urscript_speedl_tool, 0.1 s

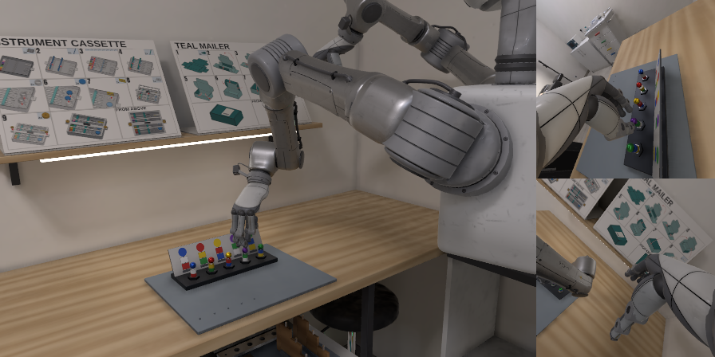R 151 45 1184, 0 100 0, -73 0 69, 104, tips 9 -10 133, 25 112 135, 7 113 135, -11 113 131. L -70 413 1075, -1 100 -1, 37 1 93, 18, tips 16 -33 134, 26 -68 136, 7 -68 135, -11 -43 71. Base. Camera 497, -1 23 97, 100 2 0

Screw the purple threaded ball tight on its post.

speedl(in_tool([0.000, 0.000, 0.000, 0.00, 0.00, 0.00]), a=5) # right
rq_move(0) # right
set_thumb([0.000, 0.000, 0.000]) # right
set_index([0.000, 0.000, 0.000]) # right
set_middle([0.000, 0.000, 0.000]) # right
set_ring([0.000, 0.000, 0.000]) # right
speedl(in_tool([0.001, -0.001, 0.020, 0.00, 0.00, 0.00]), a=5) # left
rq_move(210) # left
set_thumb([0.000, 0.000, 0.000]) # left
set_index([0.000, 0.000, 0.000]) # left
set_middle([0.000, 0.000, 0.000]) # left
set_ring([0.000, 0.000, 0.000]) # left
set_base([0.000, 0.000, 0.00])
